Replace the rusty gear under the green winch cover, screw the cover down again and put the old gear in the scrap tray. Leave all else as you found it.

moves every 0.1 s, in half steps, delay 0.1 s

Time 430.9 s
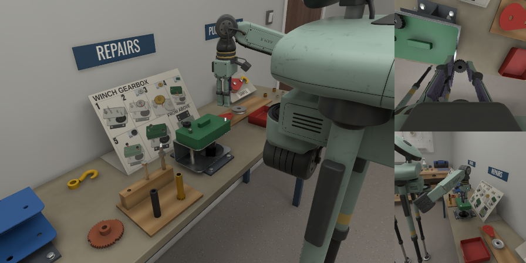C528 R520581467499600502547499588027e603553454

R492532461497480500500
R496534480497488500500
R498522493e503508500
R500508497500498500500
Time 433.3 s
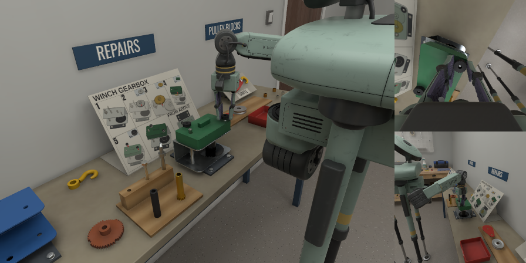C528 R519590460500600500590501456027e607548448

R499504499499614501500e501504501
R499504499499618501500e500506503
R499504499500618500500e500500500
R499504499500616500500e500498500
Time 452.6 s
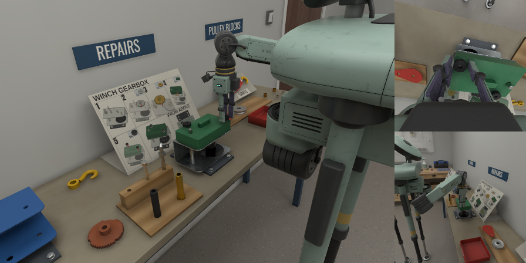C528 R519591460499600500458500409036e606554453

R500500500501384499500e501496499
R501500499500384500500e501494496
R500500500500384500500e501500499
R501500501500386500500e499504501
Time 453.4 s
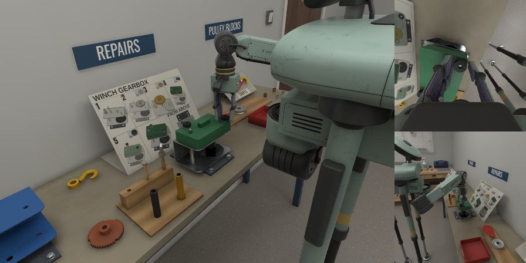C528 R519591459500600501594501466036e606555453

R500500500500384500500e503492494
R500500500501386499500e500498500
R500500500501384499500e497502503
R500500500500386500500e491520513
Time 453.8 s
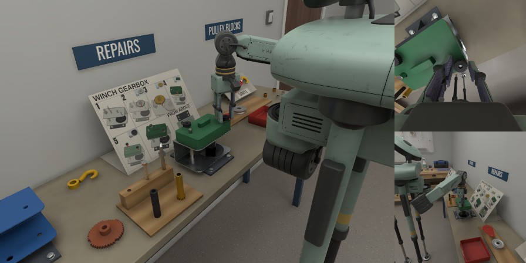C528 R519591459499600500589500545036e606554452

R500500500500392500487e496518510
R500500500500430500500e499502501
R500500500501478499500
R500500500500538500500
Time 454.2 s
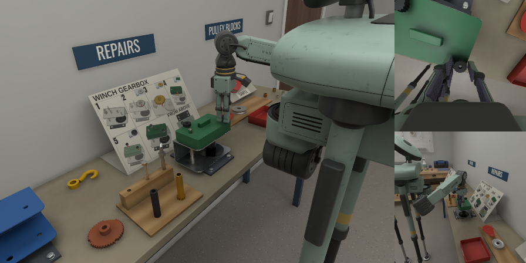C528 R519591460499600500542500591033e606557454

R499500499500588500500e510450468
R499500499500610500500e508452470
R499500499499614501500e503476484
R499500499499616501500e503492494
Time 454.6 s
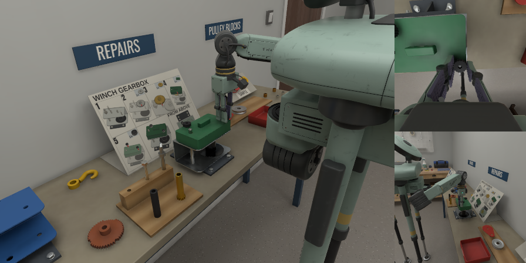C528 R519591460500600501577500563027e607549449

R499500499499618501500e501496496
R499500499499616501500e500506503
R499500499499616501500e501498499
R499500499500616503500e503498497
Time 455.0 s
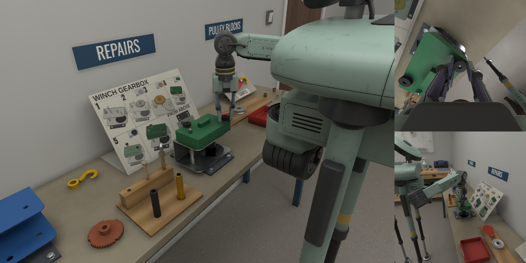C528 R519591460500600500599500485027e607548448

R499500499500618503500e503504500
R500500500500614503500e502516507
R500500500499614501500e501500499
R499500501500616500500e500494497
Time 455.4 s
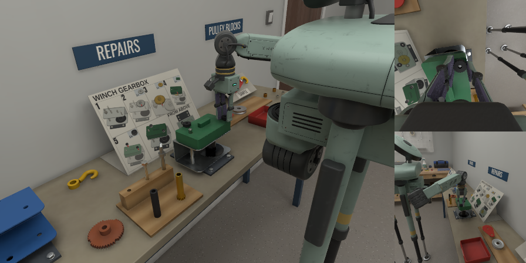C528 R519591459500600500556500417027e607548448

R500500500500614500500e500500500
R500500500500616500500e499512507
R500500500500616500500e501498499
R500500500500616500500e501494496
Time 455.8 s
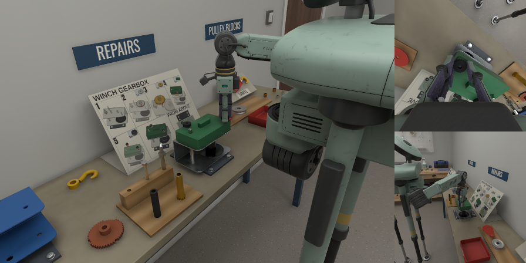C528 R519591459500600500487500401027e607548448

R500500500500618500500e501498499
R500500500500614500500e499510507
R500500500500614500500e501498499
R500500500500616500500e503496497
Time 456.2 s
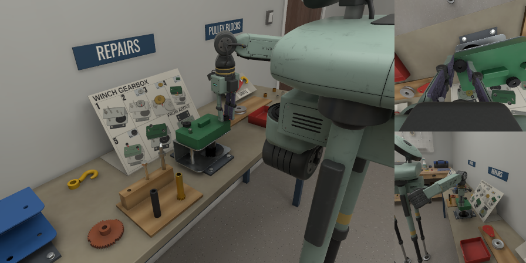C528 R519591459500600500412500452027e607548448

R500500500500608500500e503496497
R500500500500570500500
hold
hold
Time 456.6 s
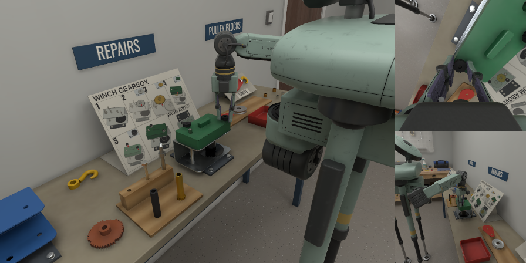C528 R519591460500600500402500521027e607547448

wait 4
R501502499
hold
hold
R500500500
hold
hold
hold
R500500500500498500510
R500502500500490500509
R501502499500452500500
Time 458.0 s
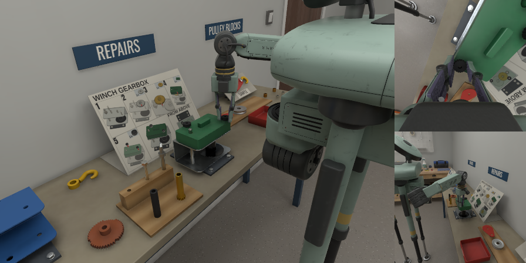C528 R519591460500600500402500522027e607546448

R500500500500414500500
R500500500500394500500e496542526
R500500500500388500500e495522514
R500500500500390500500e500504503
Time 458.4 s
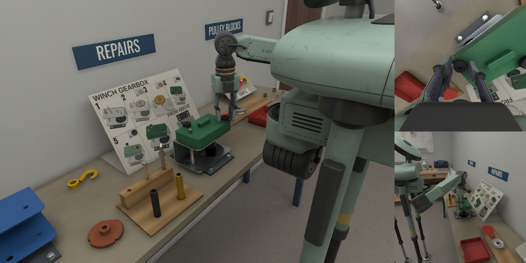C528 R519592459500600500405500470036e606554452

R500500500500388500500e500494497
R500502500501388499500e497504503
R500500500501388499500e499506504
R500500500500388500500e501498499
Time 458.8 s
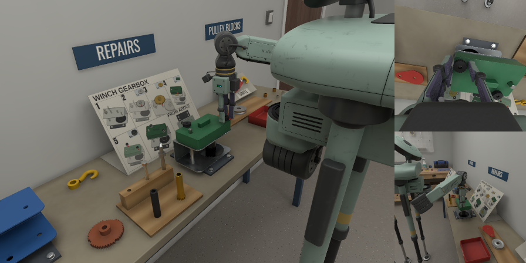C528 R519592459500600500455500411036e606554453

R500500500500388500500e503492494
R500500500500386500500e499504501
R500500500500388500500e499504501
R500500500500390500500e501498499
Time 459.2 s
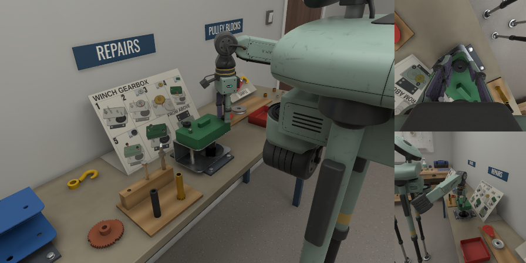C528 R519592459500600500534500406036e606555453

R500500500501390499500e501496499
R500500500501390499500e500500500
R500500500500386500500e500496497
R500500500500390500500e501504501
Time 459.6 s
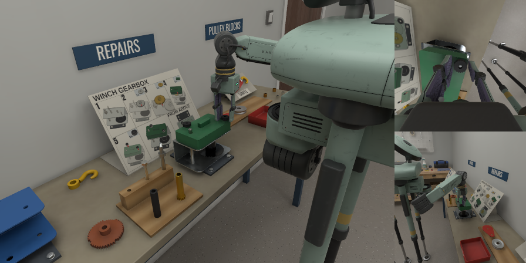C528 R519592459500600501591501459036e606555453

R500500500500396500482e500504503
R500500500500430500500
R500500500500470500500
hold
